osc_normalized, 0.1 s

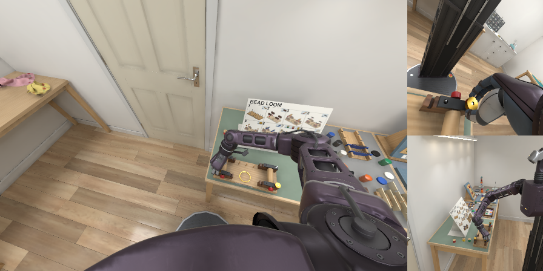R 359 -122 88, 0 0 -100, -66 75 0, 19, tips 11 23 104, 20 55 105, 5 55 105, -8 34 55, -18 32 49. Base. Head -8 55. Camera 123 -12 747, 57 -8 -82, -14 -99 0

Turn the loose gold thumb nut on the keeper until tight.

[-0.005, 0.003, 0.003, -0.001, 0.001, -0.262, 0.92, 0.000, 0.000, 0.000, 0.000, 0.000, 0.000, 0.000, 0.000, 0.000, 0.000, 0.000, -0.009, 0.000, 0.000, 0.000, 0.000, 0.000, 0.000, 0.000, 0.000]
